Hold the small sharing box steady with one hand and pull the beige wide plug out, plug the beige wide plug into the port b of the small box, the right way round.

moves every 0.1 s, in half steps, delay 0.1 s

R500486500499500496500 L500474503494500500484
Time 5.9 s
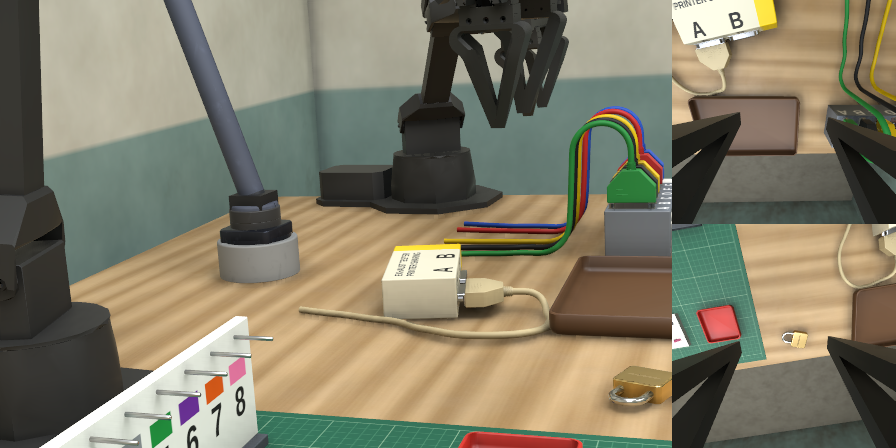C512 R526525441499600500544501590066 L549533531500600502544499590066

R504492515500500497500 L489468496490508498500
R513502534503498500500 L473458489482522497500
R520514559505496503500 L449458477474540493500
R527524579507494505500 L432460469469554492500
R527532595509492508500 L418460462463566490500
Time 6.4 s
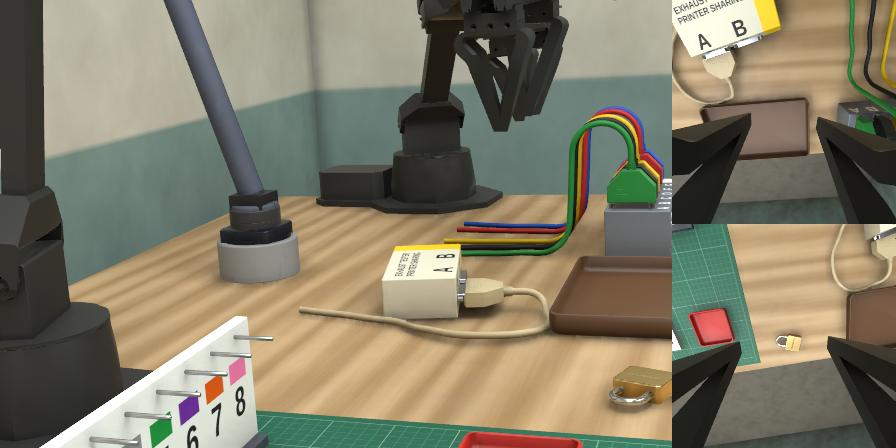C512 R528528447497600502543500590066 L544534528501600496558503581050

R526538606509490511500 L410470458461576488500
R526546614509488511500 L407484458459584485500
R525554620509488514500 L407494461456592482500
R523558624509486514500 L408502465454596479500
R520562627507486515500 L412508472453598475500
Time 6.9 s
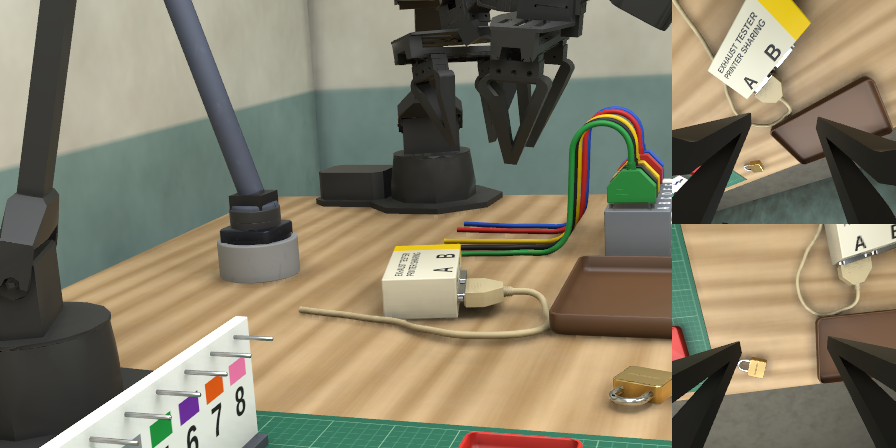C512 R532538468487599507537499593066 L526541519501597475594508533050

R515564626506486516500 L416510481451596473500
R510566624507484518500 L424512491451594470500
R505566618507484518500 L433510498453588469500
R499564611507484518500 L443506504453580469500
R493560600504484517500 L451502507456570472500
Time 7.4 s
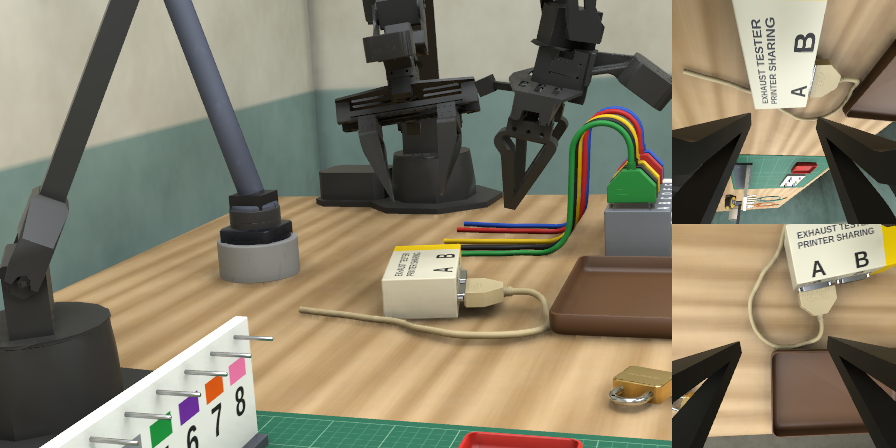C512 R534553491474596508527499596066 L512554517495588453595489470050

R488556591504484517500 L460498508458562475500
R485552578503486516500 L471486506466544481500
R484546565503488516500 L484470503475526489500
R487534547502492512500
hold
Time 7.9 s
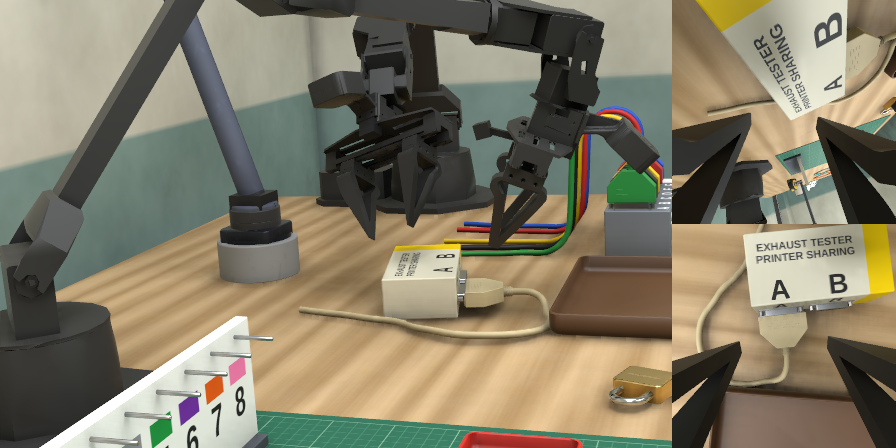C512 R531565505461592506518501598066 L507561519490581442579471446050

hold
hold
R502492506502498499500 L498456494
R492506499497494500500 L506490482495498504500
R481522495491490502500 L514526470502496506500
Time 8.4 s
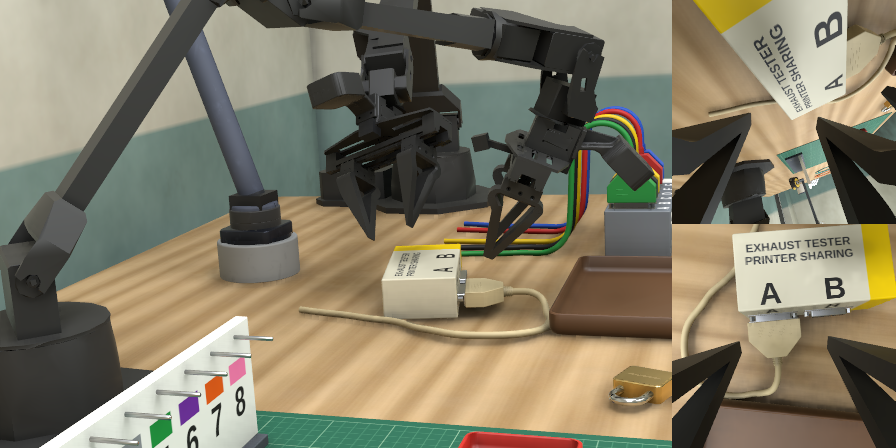C512 R530567505460591505517502599066 L507561518490581442579472446050

R475542492491490502500 L516540466502494506500
R475554495494494502500 L514540470501496504500
R482556497 L509524482
R486550499 L505516493498500501500
R493540501500498500500 L504526505503500500500
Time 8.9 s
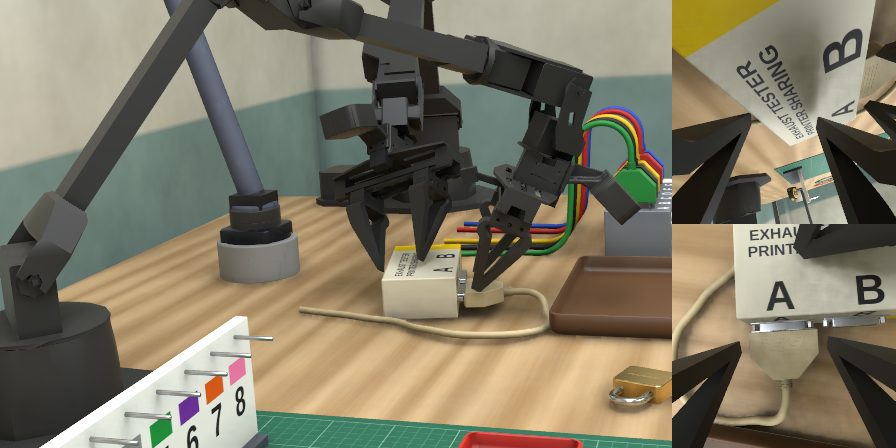C512 R526576504458591501514506599066 L509570515489582444581475447050

R496528501 L503542516509500498500
R498516501 L504556520513500497500
L505570525516498497500
L505572527517498499500
hold
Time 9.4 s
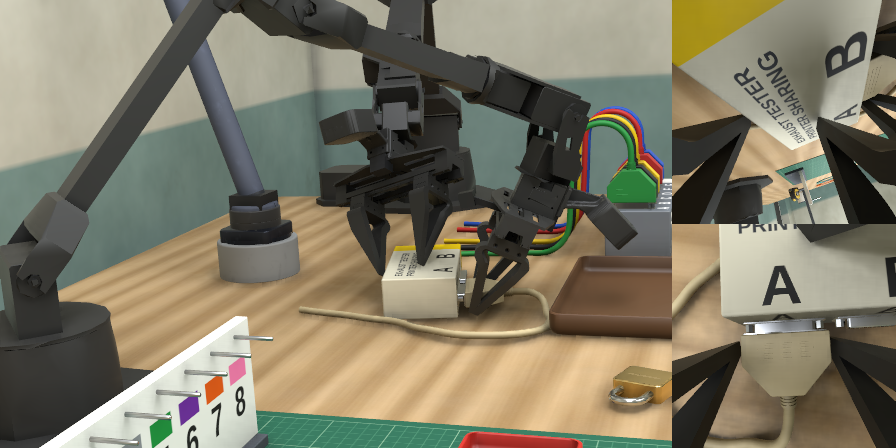C512 R526580504458591500513506599066 L509570515490583444580473446051

R500498503502498499460
R500498503502498499460
R500498503502498499460
R501496502499500498460
R502496499499500498490
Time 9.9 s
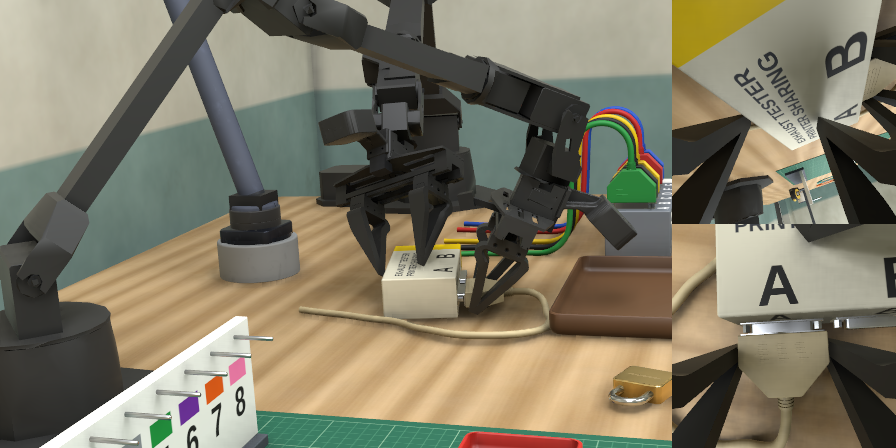C512 R526580504458591501513506599054 L509570515490583444580473446051

R502496499499500498490
R502496499499500498490
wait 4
R514492488498500494500 L491580533520500499500
R528488477498500491500 L480588538522502498500
R537486469497494487500 L471590540522504498500
R546486461496488485500 L462590542521504500500
R551486458496488483500 L459590542523504502500
R551486455496496483500 L457588542
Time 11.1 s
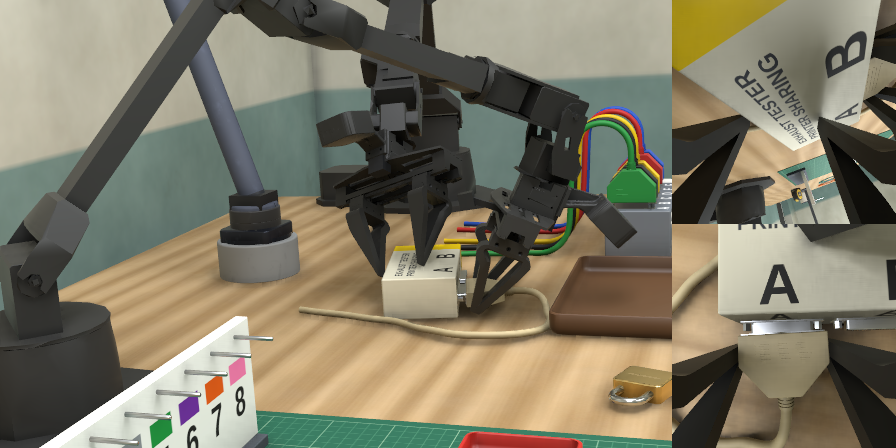C512 R526580504458591498508505600054 L509571516491583444579472445052

R550486450494518484500
R550486448496536485500
R552486446496540485500 L457588542
hold
hold
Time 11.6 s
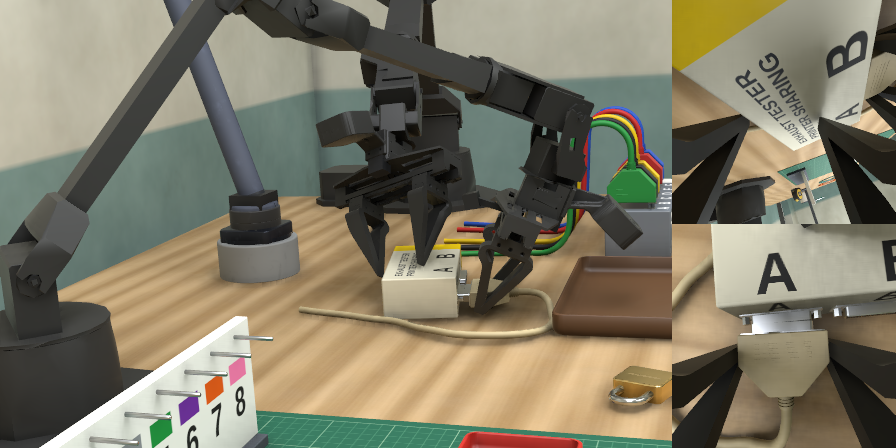C512 R530581501461592502521507597054 L509571516491583444579472445053

hold
hold
hold
R512476505503496497500 L478548524511502501500
R516472513503492500500 L495508509502500499500
R520462520504488502500 L496470508496500501500
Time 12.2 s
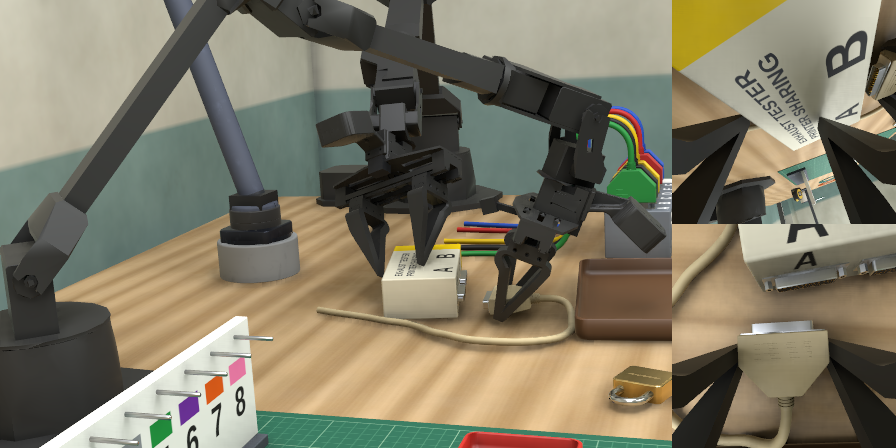C512 R532580498462592502523507597054 L509571516491582444578471445051

R519458529505486503500 L495438509493498504500
R517456536507484502500 L497428521492496506500
R515454542507486502500 L504424530489494509500
R508456553 L508432538
R502460564503494497500 L512446537487496506500
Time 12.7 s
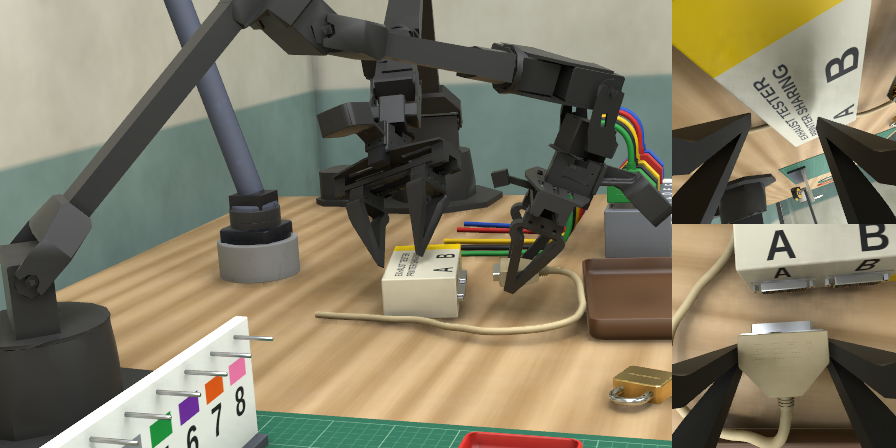C512 R535574504459591501515505599054 L510568521490582444580473446050

R491470567 L513460528488496505500
R486484567502498499500 L511472519
R485508557 L507506518498498501500
R489524543502500499500 L504540523507500499500
R493516532503500495500 L502550522512500498500
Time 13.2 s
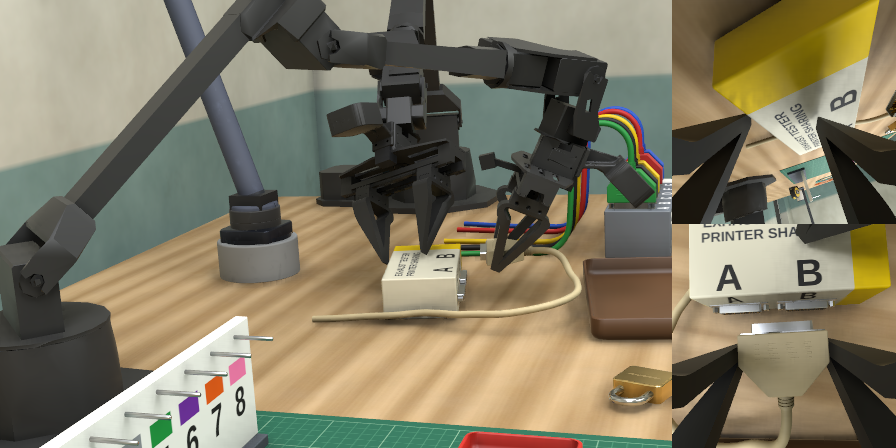C512 R533574515459591500513506599054 L511570526490582444581474447050

R496496527505502491500 L502558522514500498500
R498484520505500491500 L504560523
R502474514
L502560522516498500500
hold
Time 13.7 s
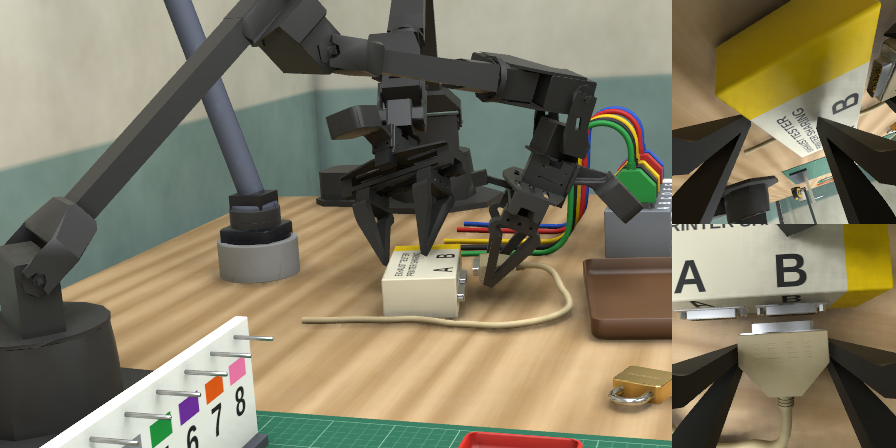C512 R532577517460592501513505599054 L511570526490582444580473446051

hold
R499488511503502497500
R494510515500502500500
R490518516500502503500
R489522515498500504500
R489516515
R490508513500498503500
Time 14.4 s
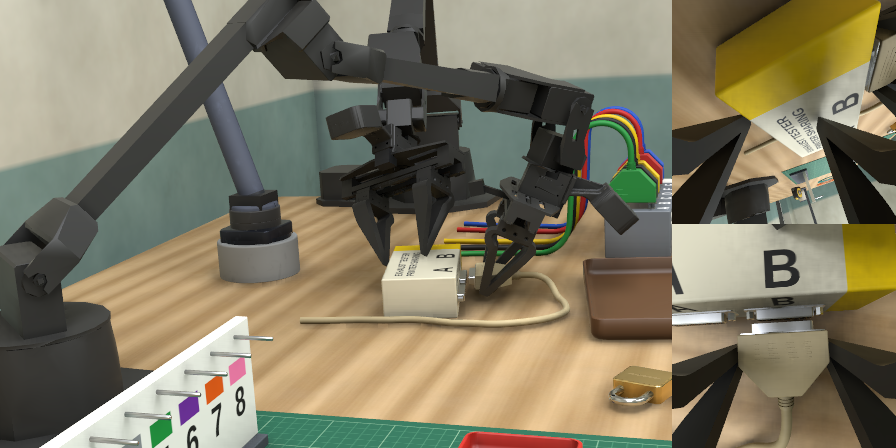C512 R530581518458591500514506599054 L511570526490582444580473446051

R490504513
R492504512501498504500
R490506513
R488506513
hold
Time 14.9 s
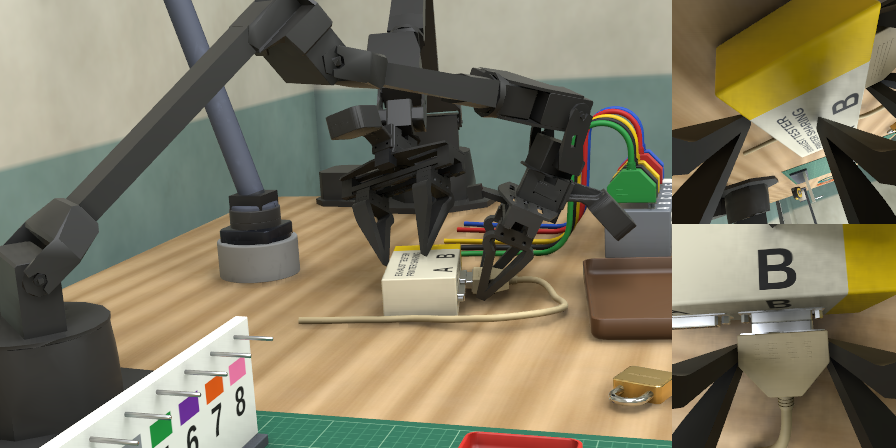C512 R530581519457590500514507599054 L511570526490582444580473446051

hold
R497478513503498497500 L505570527519498497500
R507456512505500493500 L507576533520500496500
R507448512 L507578533
R507446512
R506452513506498492500 L507578533
R503454516
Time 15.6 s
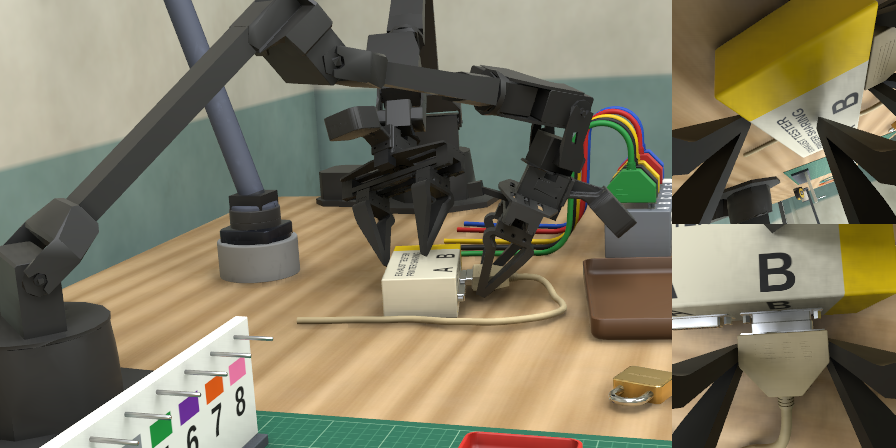C512 R530580519457590499514507599054 L511571526490582444579472445051

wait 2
R483468527506496498500 L527572529519496497500
R465482540505494503500 L547568525518494493500
R455486549506492508500 L557568525518492493500
R448488554506488508500 L563568523517488496500
R447488558505478509500 L562568524
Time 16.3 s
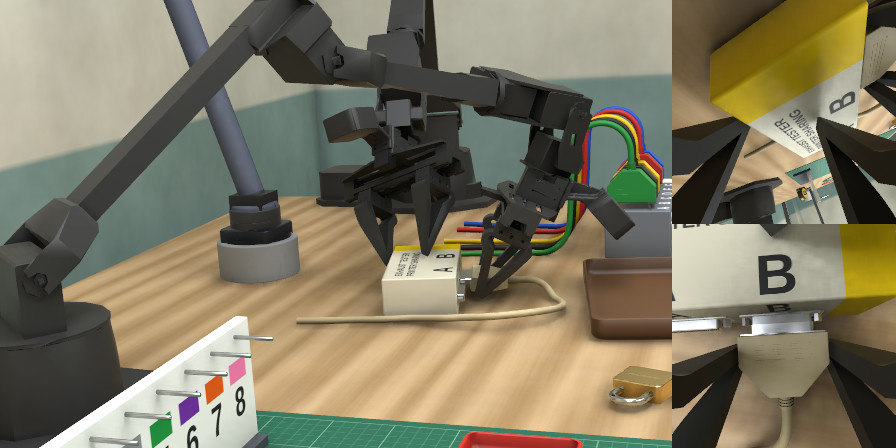C512 R529581519456590500514507599054 L512571526491582444577470444051

R447486558505470509500
R447484558505470509500 L562566524
R447484558506476508500
R447484555506502508500
R447484552506524508500
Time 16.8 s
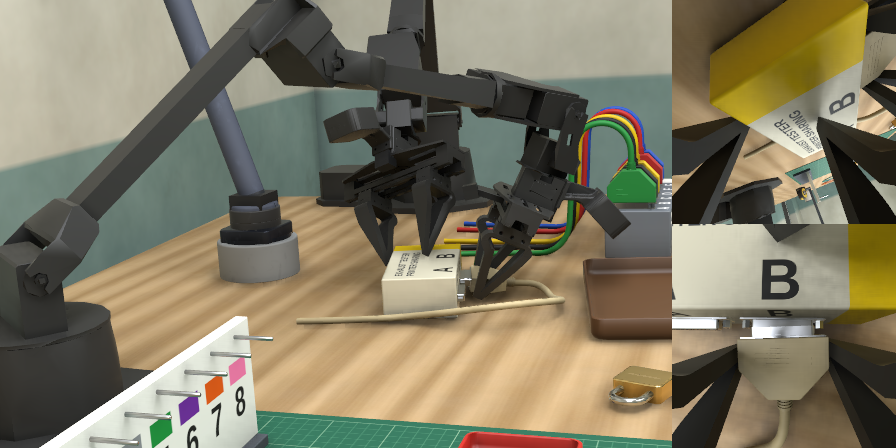C512 R529581519456590496507508599054 L512571526491582444577470444051

R446484551506526508500
R449482551508514509500
R453482553505490509500
R454482554505472509500
R453482553505474509500
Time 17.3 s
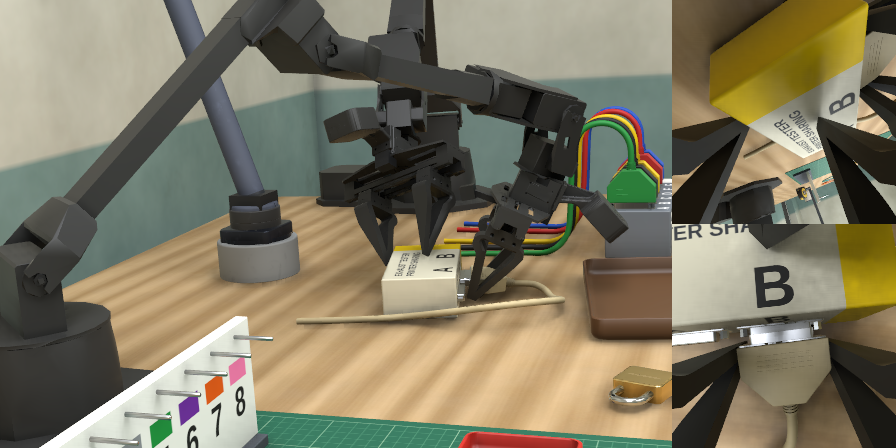C512 R528581519456590501515506599054 L512571526491582444577470444051

R456480550504486507500 L559566524
R471476540505496503500 L547566525519488497500
R488470529504498499500 L532566528520492499500
R506472510502502493500 L511570532520494499500
R522472495499506490500 L494574536521496500500
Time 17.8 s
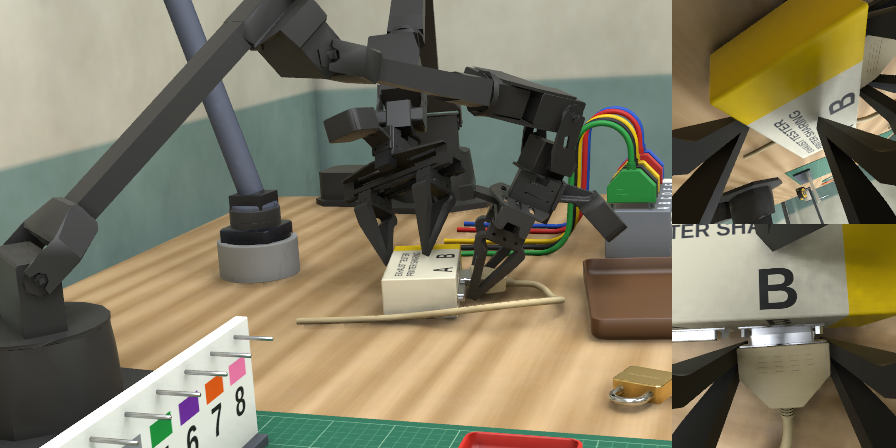C512 R527581519456590499512507599054 L512571526491582444577469444051

R526472491 L490576537523496502500
hold
R520474496 L496574535
R513476500502502493500 L500574534
L501574533
